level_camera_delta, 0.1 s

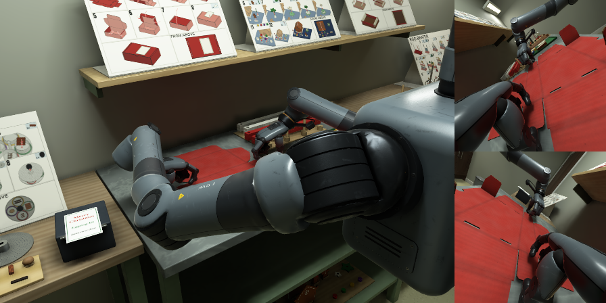R 104 544 1079, -19 98 -7, -93 -20 -30, 26, tips 16 16 109, 26 74 109, 6 44 75, -13 40 67. L -162 543 909, 14 98 16, -66 21 -72, 26, tips 16 -16 108, 26 -74 109, 6 -44 75, -13 -40 67. Base. Camera 555, -2 42 91, 100 5 0

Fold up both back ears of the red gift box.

R494488496500500501496t502504498i500500500m500500499r500500500 L506488503501500500485t502496499i500500500m500501500r500500500 B500500500
